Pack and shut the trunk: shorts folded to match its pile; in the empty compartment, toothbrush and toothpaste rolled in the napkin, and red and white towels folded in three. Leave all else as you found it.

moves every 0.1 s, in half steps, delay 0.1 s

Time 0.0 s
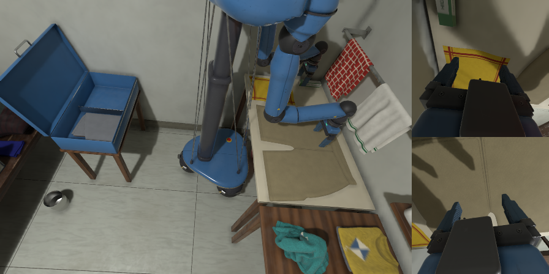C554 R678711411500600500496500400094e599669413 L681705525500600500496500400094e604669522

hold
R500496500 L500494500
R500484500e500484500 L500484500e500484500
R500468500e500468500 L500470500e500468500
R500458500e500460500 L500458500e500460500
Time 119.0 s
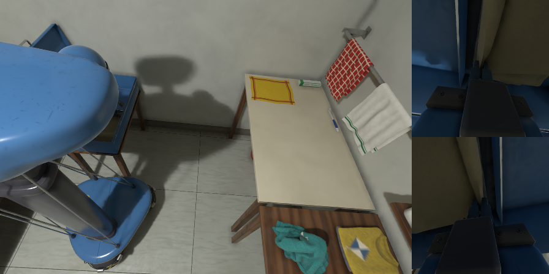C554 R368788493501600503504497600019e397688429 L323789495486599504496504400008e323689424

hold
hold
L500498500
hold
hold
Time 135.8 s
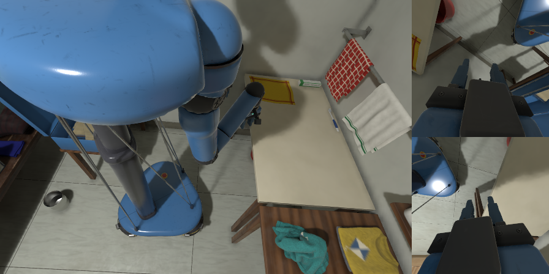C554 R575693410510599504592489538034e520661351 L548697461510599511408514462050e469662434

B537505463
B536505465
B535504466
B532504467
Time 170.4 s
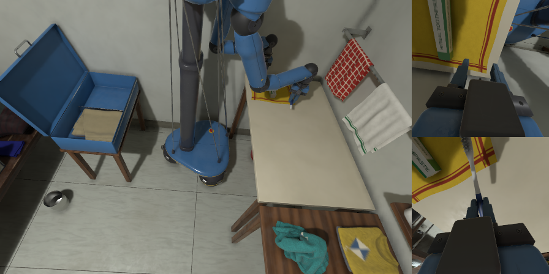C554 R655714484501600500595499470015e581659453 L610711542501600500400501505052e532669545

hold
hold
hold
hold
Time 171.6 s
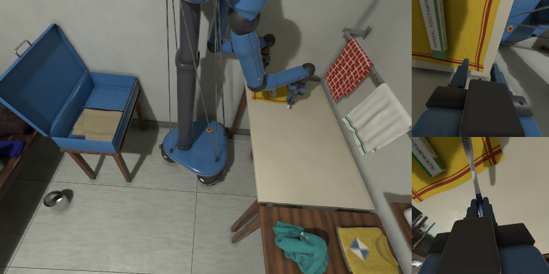C554 R655715484500600500595500470015e581659453 L610711542500600500400500505052e532669546

R477504556500488500500 L495498503
R478504555500488500500 L495498503
R479504553500490500500 L495500503500498500500
R478504554502490499500 L496500500
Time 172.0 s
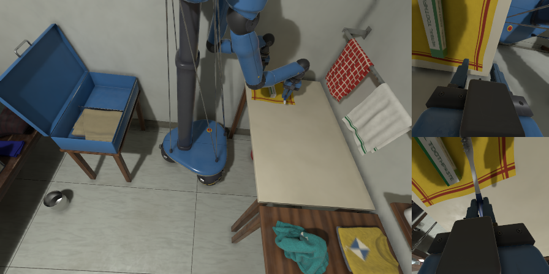C554 R649716497500600500598500479015e579659459 L609711543500600500400500505052e530668545

R478504555502488499500 L496498500
R478502555500488500500 L494498501
R478504554500488500500 L495498503
R478504554500488500500 L495498503
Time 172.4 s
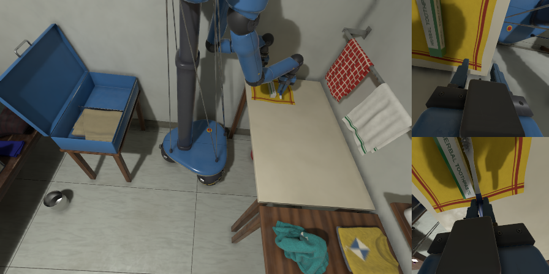C554 R645717508500600500599500487015e579658463 L608711543500600500400500504052e529668545

R478504554501488502500 L495498503
R480504550501490502500
R488502530502494499500 L497500499
hold
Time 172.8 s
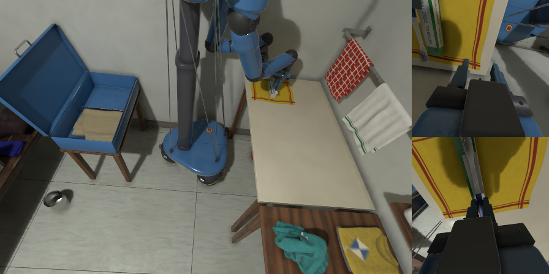C554 R640718520500600500600500496015e579655469 L607711543500600500400500504052e528668545

hold
L500498500
hold
R500506500
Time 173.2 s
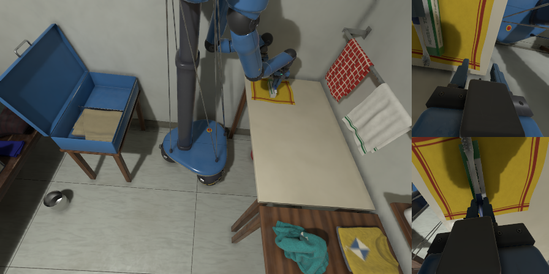C554 R640718521500600500600500496015e579655469 L606711543500600500400500504052e528668545

R498514501
R500518500 L500500500
R500518500
R500516500
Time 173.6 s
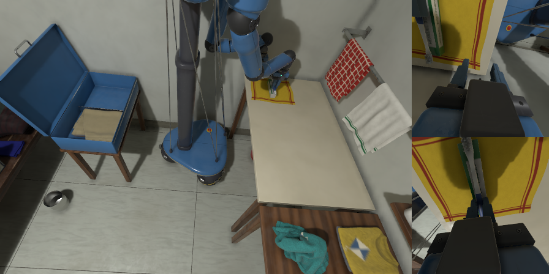C554 R640721521500600500600500496015e579655469 L607711543500600500400500504052e528668545

R500516500
hold
hold
hold
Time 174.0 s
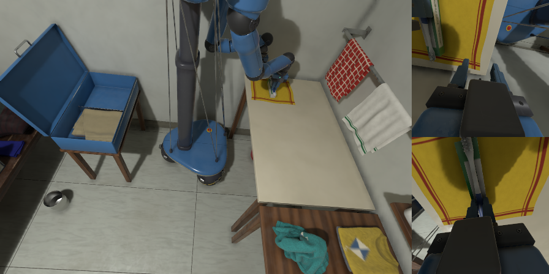C554 R640724521500600500600500496015e579655469 L607711543500600500400500504052e528668545

R497500499
R499500498498500501517
R500500500
hold
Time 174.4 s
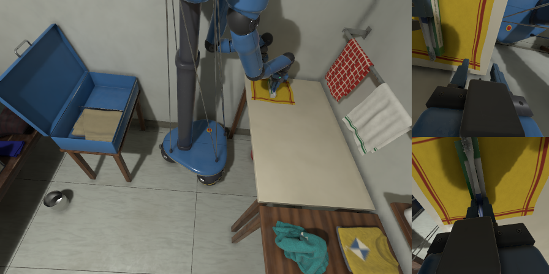C554 R640724521500600500600500496015e580655469 L607711543500600500400500504052e528668545

hold
hold
hold
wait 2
R500498500
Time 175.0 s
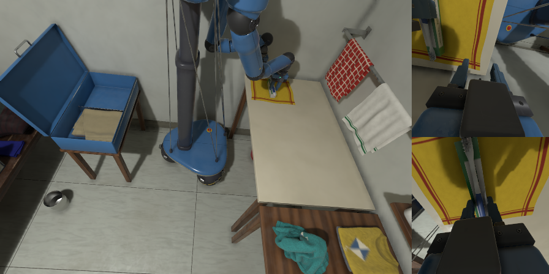C554 R640724521500600500600500496032e580655470 L607711543500600500400500504052e528668545

R500490500
R499480498
R499476498
R496476497
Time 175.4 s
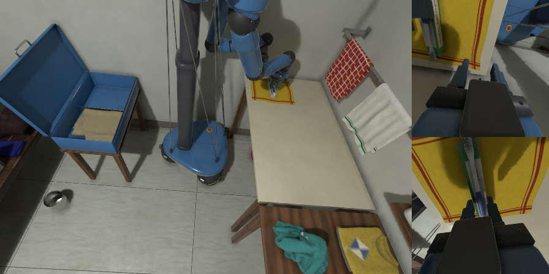C554 R640721521500600500600500496032e579655469 L607711543500600500400500504052e528668545

R481480485
R464486469
R459490462
R458490461
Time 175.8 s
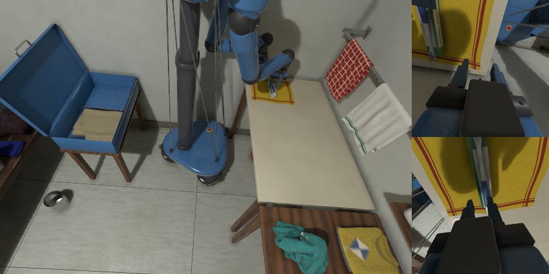C554 R634717515500600500600500496032e572660463 L607711543500600500400500504052e528668545

R456488461
R457490463
R460490464
R462490465
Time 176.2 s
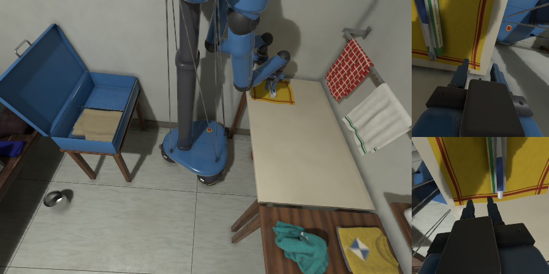C554 R625715508500600500600500496032e565664457 L607711543500600500400500504052e528668545

R476494479
hold
R500500500
hold
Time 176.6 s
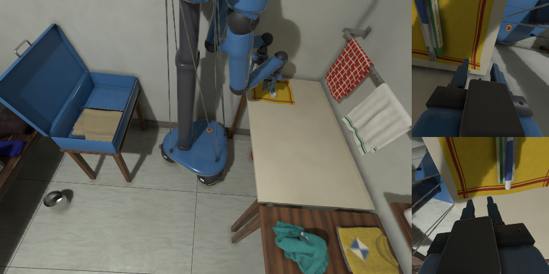C554 R621714504500600500600500496032e560666453 L607711543500600500400500504052e528668545

R499500503 L501500502501498502494
R485498510 L506502504
R470498517 L512504505500500500500
R462498519 L513506507
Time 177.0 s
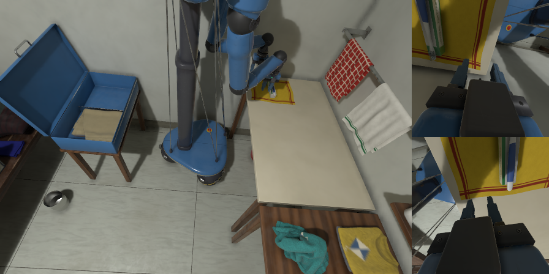C554 R618714506500600500600500496032e559667453 L608711544499600500400499503048e530668545

R462496519 L513506507500500500494
R463498521 L515506508500500500494
R468498521 L514506506500500500494
R481498512 L508504503500498500494
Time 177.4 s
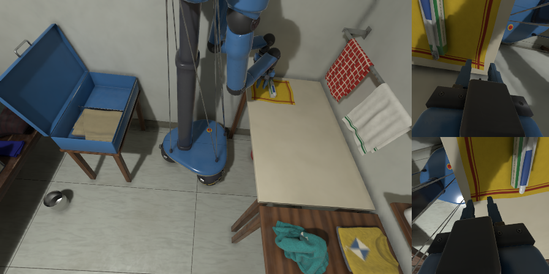C554 R611713510500600499600500496032e557667453 L611713545499600500400499504036e532669545

L503500501500500500494
hold
R500500500
hold
hold
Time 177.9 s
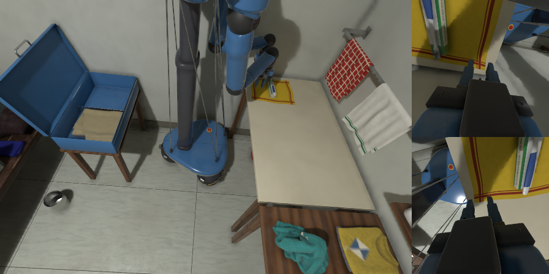C554 R609713511500600500600500496032e556667453 L611713546499600500400499503030e533669545

L498500501
hold
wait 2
R500504500 L500504500
R500516500e500518500 L498516501e497516499
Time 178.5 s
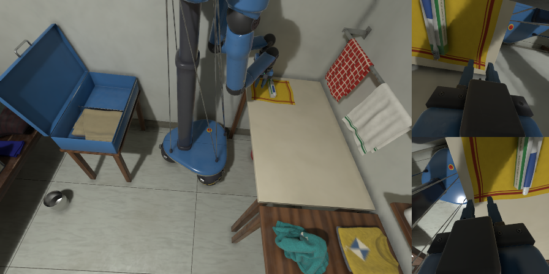C554 R609713511500600500600500496032e556667453 L611713546499600500400499503030e533669545

R499534498e500536500 L498532501e497534499
R499544498e499542498 L500544500e498542501
R500548500e499540498 L502550499e498540501
R500546500e500540500 L499546498e498540501
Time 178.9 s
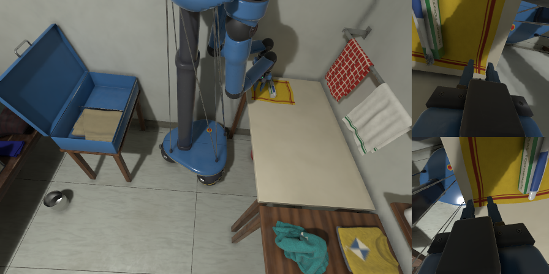C554 R609723511500600500600500496032e556675453 L611723546499600500400499503030e533677545

R498540501e500540500 L500540500e498540501
R498530501e500540500 L500528500e500540500
R500514500e501530502 L500514500e500530500
hold
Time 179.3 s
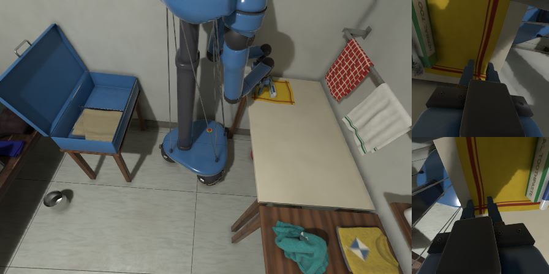C554 R609729511500600500600500496032e556684453 L611729546499600500400499503030e533685545

hold
hold
hold
R500506500 L500504500
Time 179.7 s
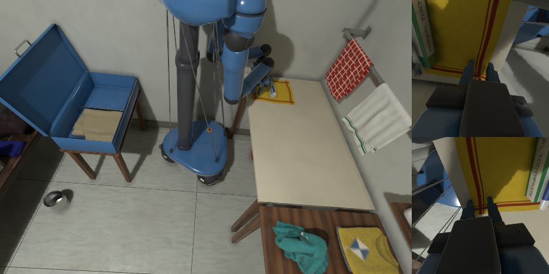C554 R609729511500600500600500496032e556684453 L611729546499600500400499503030e533685545

R500510500 L500510500
R500512500 L500512500502500499500
R500510500 L500510500
R498510501 L500510500
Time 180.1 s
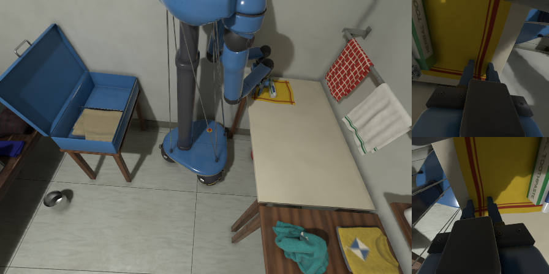C554 R609732511500600500600500496032e556684453 L611732546500600501400500504030e532685545

R498510501 L500510500499500498500
hold
R499506498500500500497
hold
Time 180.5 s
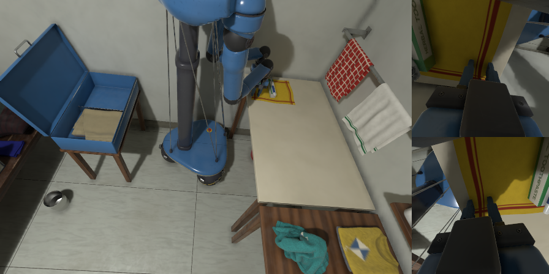C554 R609732511500600500600500496032e556684452 L611732546500600500400500504030e532685545

hold
R500506500500500500490
hold
R499506498500500500509
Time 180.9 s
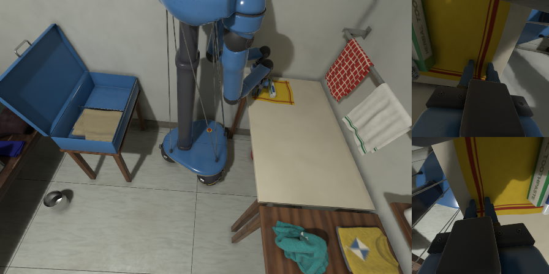C554 R609732511500600500600500496021e556684452 L611732546500600500400500504030e532685545

hold
hold
hold
R506506499498500501471 L506504499500500500490
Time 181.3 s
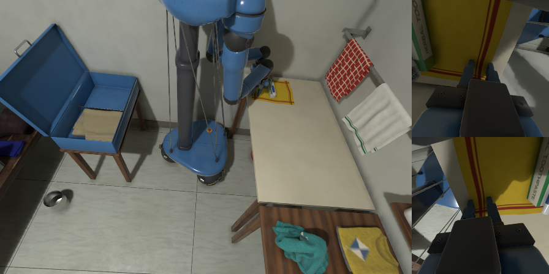C554 R609732511500600500600500496029e555684452 L611732546500600500400500504030e532685545

R513506498 L513504498500500500490
R517506498 L515504499500500500490
R515506499 L515504499500500500490
R509506500 L511504499500500500490
